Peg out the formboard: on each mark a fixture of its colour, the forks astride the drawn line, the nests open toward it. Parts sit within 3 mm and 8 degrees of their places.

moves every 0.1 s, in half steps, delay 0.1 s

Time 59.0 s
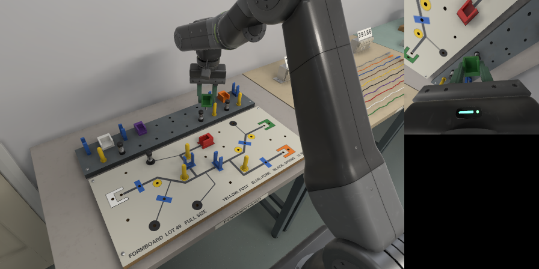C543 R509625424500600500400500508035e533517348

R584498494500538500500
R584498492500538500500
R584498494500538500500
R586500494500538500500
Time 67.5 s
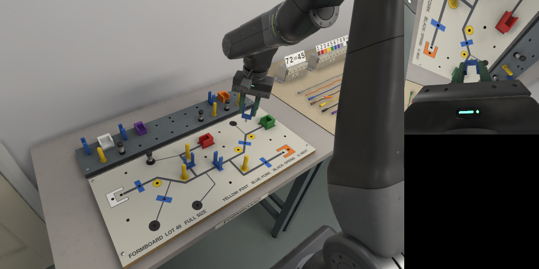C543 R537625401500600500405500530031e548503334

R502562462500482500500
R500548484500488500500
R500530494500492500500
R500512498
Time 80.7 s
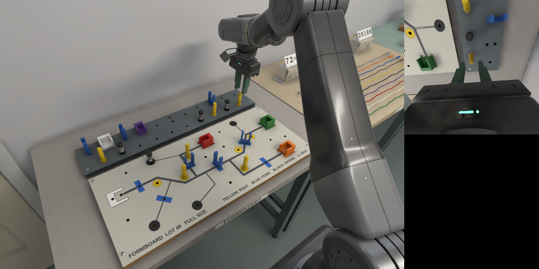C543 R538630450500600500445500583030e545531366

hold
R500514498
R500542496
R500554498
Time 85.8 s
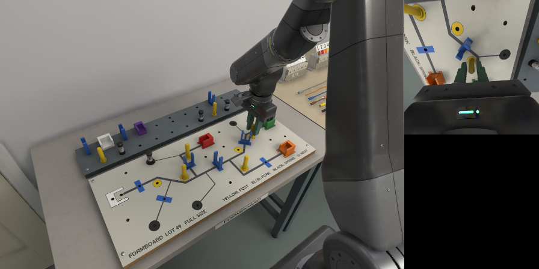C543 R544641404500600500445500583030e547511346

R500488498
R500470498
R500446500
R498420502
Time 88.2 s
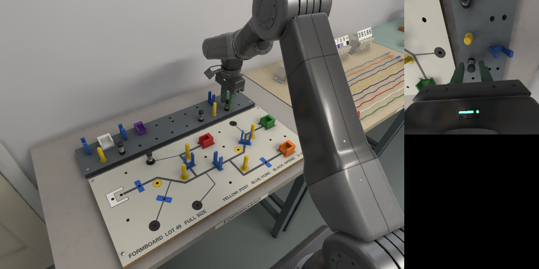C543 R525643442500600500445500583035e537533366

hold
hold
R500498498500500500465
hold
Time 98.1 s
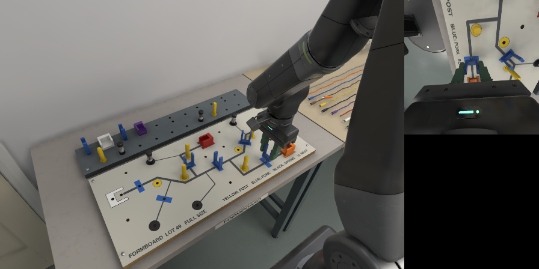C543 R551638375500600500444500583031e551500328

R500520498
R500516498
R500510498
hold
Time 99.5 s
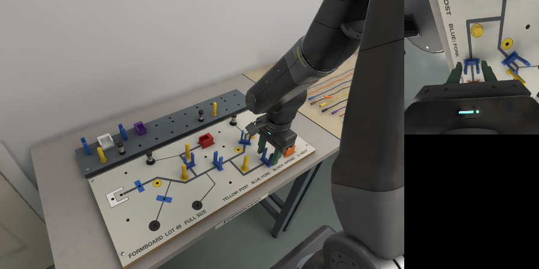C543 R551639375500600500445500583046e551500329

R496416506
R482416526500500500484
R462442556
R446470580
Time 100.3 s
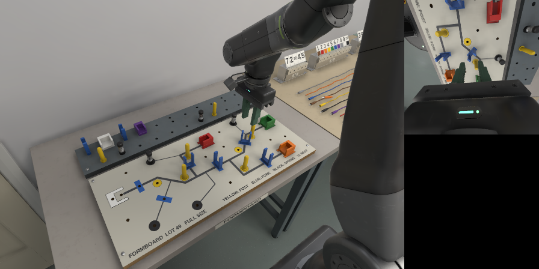C543 R534622401500600500445500583030e547503332

R440500588
R440502588
R440506588
R444514584
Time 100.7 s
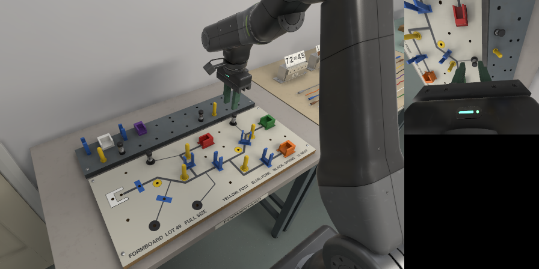C543 R521622420500600500445501583030e539513345

R448526578
R462532558
R478532532
R492520510
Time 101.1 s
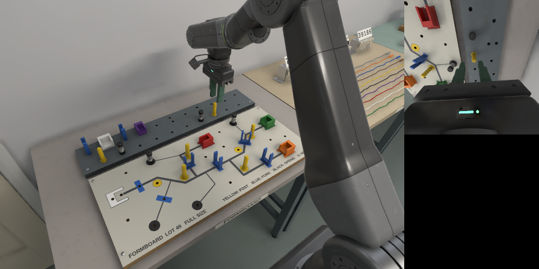C543 R512629433500600500445501583030e533524355

R498508500
hold
hold
R502528498
R504554498
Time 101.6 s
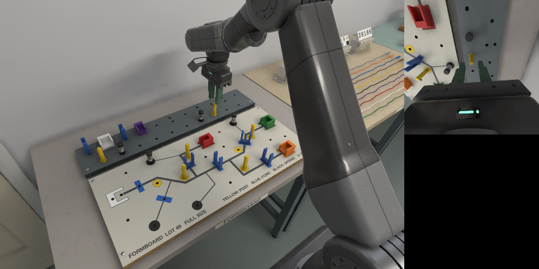C543 R512630433500600500445500583030e532525357

R502554498
R502534498
R500516498
hold
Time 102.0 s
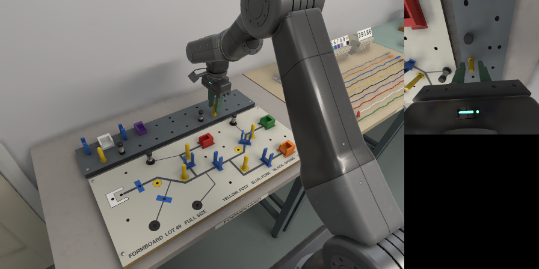C543 R513641433500600500445500583030e531529359

hold
R500498498500500500470
hold
hold
hold
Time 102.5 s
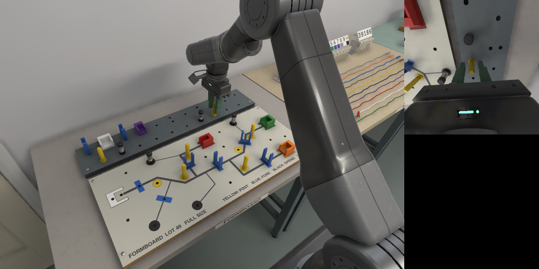C543 R512641433500600500445500583013e531529360

hold
hold
R502494500
R502480500
R502460496
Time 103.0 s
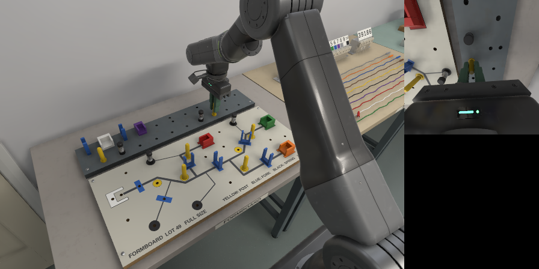C543 R513640434500600500445500583012e531528359

R506436482
R512420466
R524428440
R532450420
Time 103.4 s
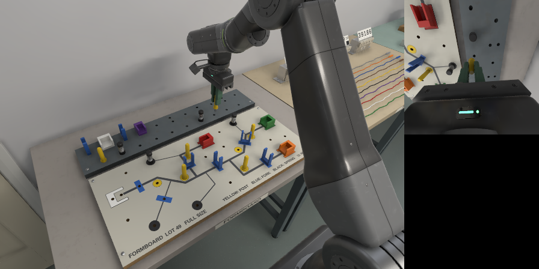C543 R514627429500600500445500583012e535518350

R536470408500500500500
R538484404
R540494404
R540502404
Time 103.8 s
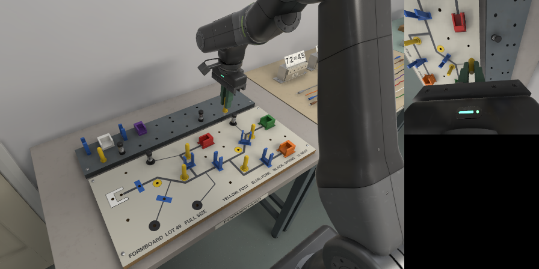C543 R522621409500600501444499583012e542506335

R538518408
R534536416
R522550442
R512554466
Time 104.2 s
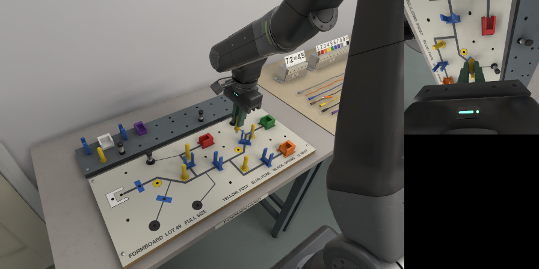C543 R530627391500600500445500583012e545502329

R506546486
R502528496
R500512498
R500502498
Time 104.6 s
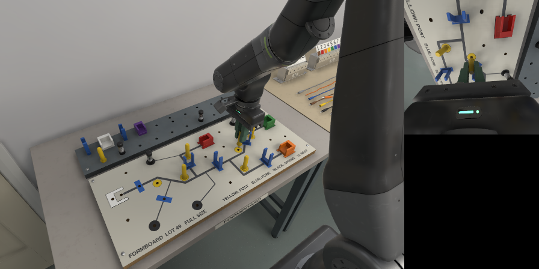C543 R531635389500600500445500583012e543504332

hold
hold
R502504498
R500510498
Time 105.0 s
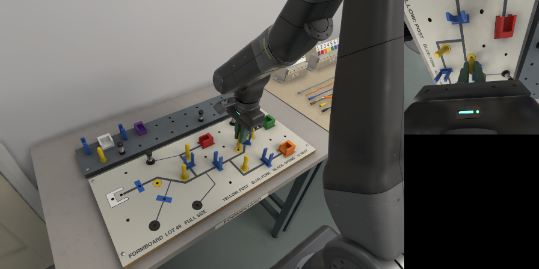C543 R531636389500600500445500583012e542504332

R500516498
R500520498
R500520498
R500516498
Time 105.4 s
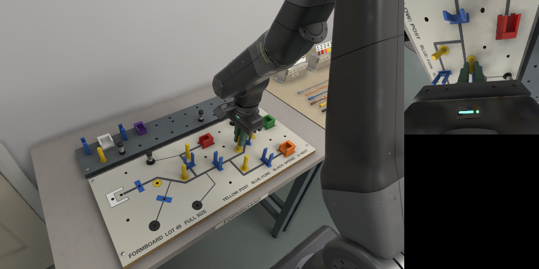C543 R531640389500600500445500583012e541506335

R500510498
hold
hold
R502500498500500500518
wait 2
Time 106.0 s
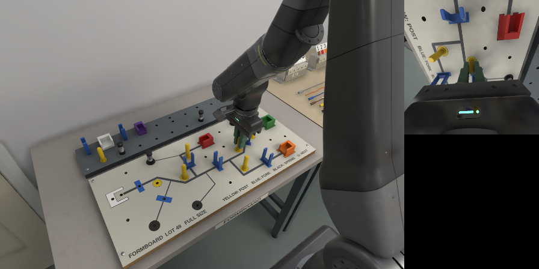C543 R531641389500600500444500583012e540506336

hold
hold
hold
R500488498
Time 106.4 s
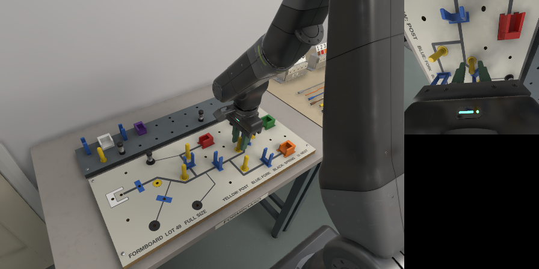C543 R531641388500600500445500583030e540507336

R500472498
R500448498
R500422498
R488416512500500500505
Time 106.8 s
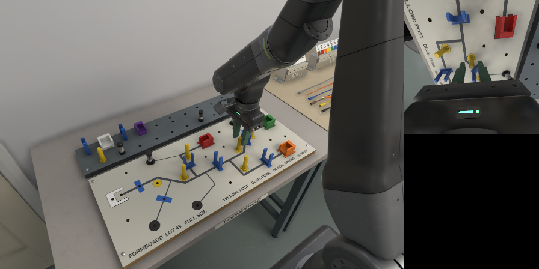C543 R531631388500600500445500583030e544502329

R468434538
R450462560
R440482572
R436494576
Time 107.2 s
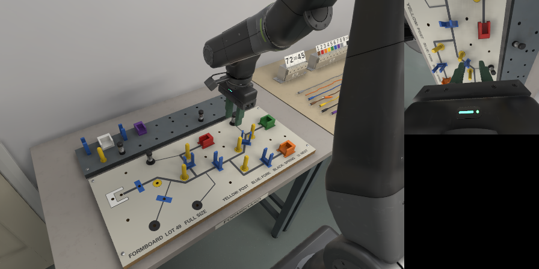C543 R521621400500600500445500583035e542504331

R434498578
R436506576
R438514574
R444528566
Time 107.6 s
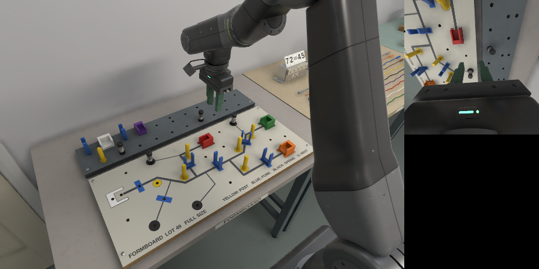C543 R507622416501600500445501583035e533514343

R454544554
R468548536
R484540516
R496522504
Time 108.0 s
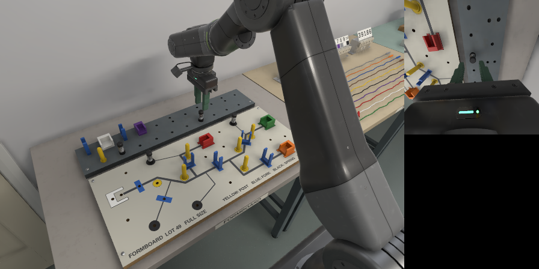C543 R500632425501600500445501583035e526523351

hold
R502500498
hold
hold
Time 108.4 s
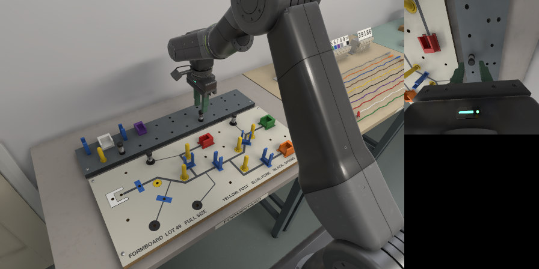C543 R500633425500600500445500583035e526524352

R502530498
R502560498
R502560500
R502538498
R502518498
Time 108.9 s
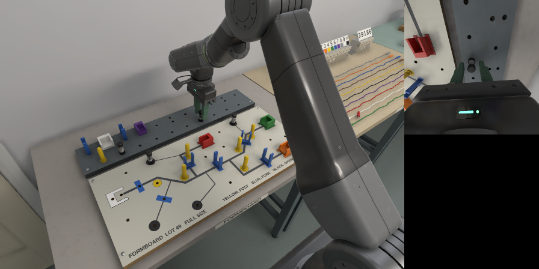C543 R500643425500600500445500583035e524528355

R500506498
hold
R500496498500500500465
hold
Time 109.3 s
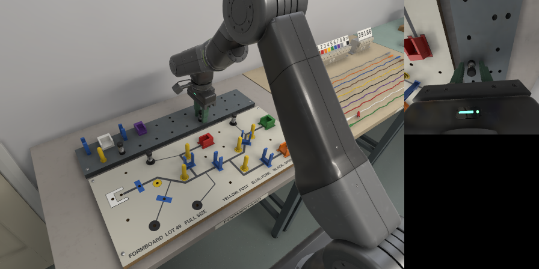C543 R500645425500600500445500583035e524529356

hold
hold
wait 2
R500496498
R500480498
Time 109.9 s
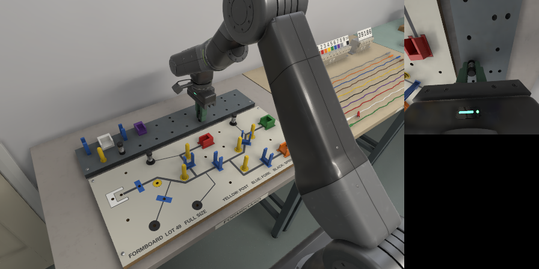C543 R500645425500600500445500583016e524529356

R502458496
R502432480
R500420460
R498430432
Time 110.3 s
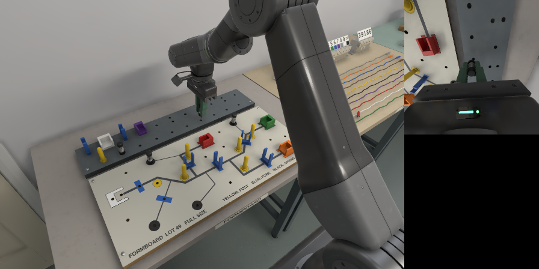C543 R500632421500600500444500583016e527521349

R498452408
R498472396500500500500
R498484392
R500492392
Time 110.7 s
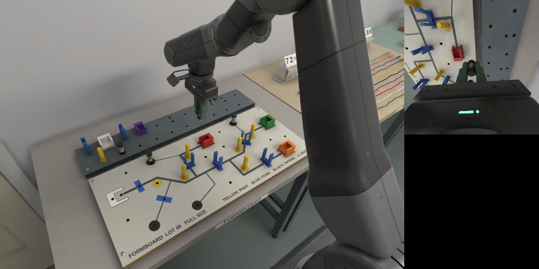C543 R499625400500600501445499583016e530509334

R498496392
R498500392
R498500390
R500500390
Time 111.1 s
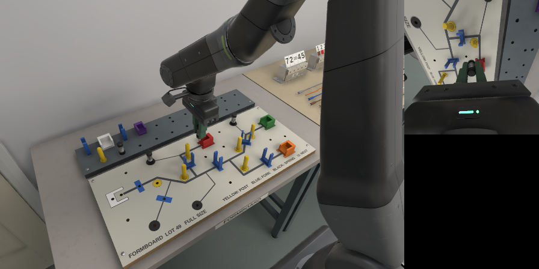C543 R499625377500600501445499583016e533502320

R500500392
R498504394
R498508394
R500520396
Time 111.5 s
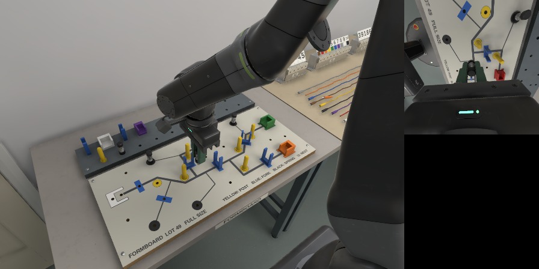C543 R498626354500600501445499583016e536497307

R500532402
R500546426
R500552454
R500544478
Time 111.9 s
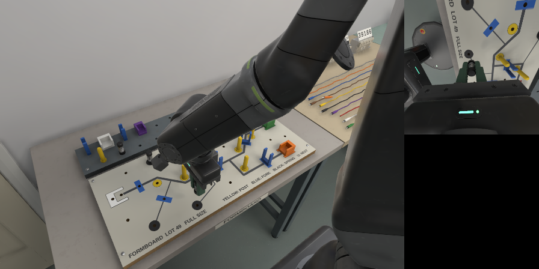C543 R498635338500600501445500583016e532498303

R500530492
R502514500
hold
hold
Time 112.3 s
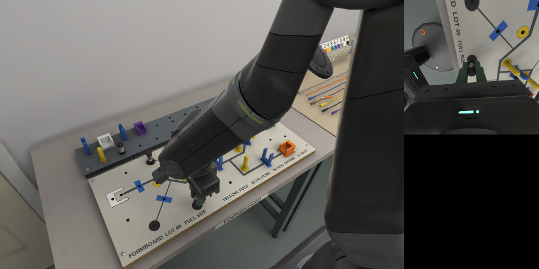C543 R498639337500600500445500583016e528499305

hold
R500504500
R498510500
R500516500
R502520500
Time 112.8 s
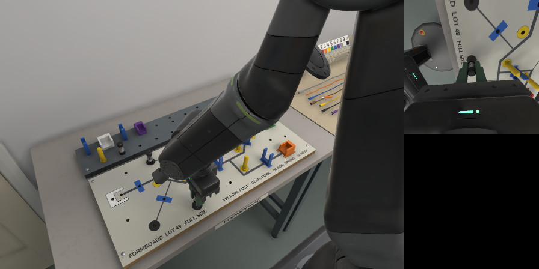C543 R498641337500600500445500583016e526500305

R502520500
R502518500
R502510500
hold
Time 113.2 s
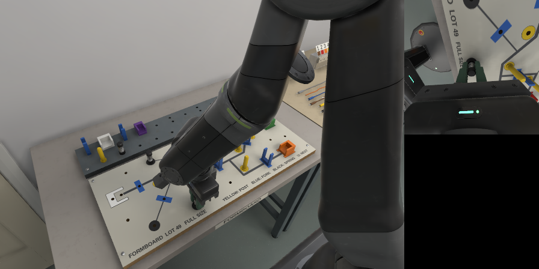C543 R498645338500600500445500583017e523502307

R500502500
hold
R500502500500500500519
hold
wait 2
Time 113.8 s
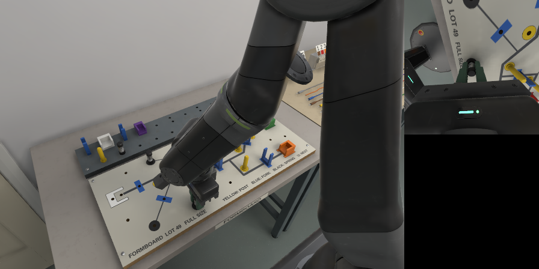C543 R498645338500600500445500583033e522502307

hold
hold
R502496500
R502480500
R502458500
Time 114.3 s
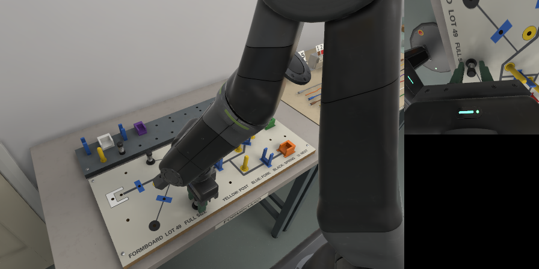C543 R498645338500600500445500583035e524502307

R502430500
R496412504500500500511
R472424528
R446450554
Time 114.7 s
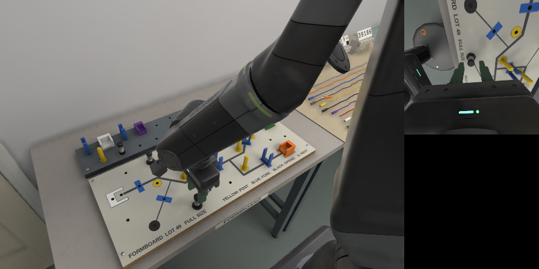C543 R497629339500600501444500583035e536496301

R430476570
R428488574
R428496576
R426498574500502502500
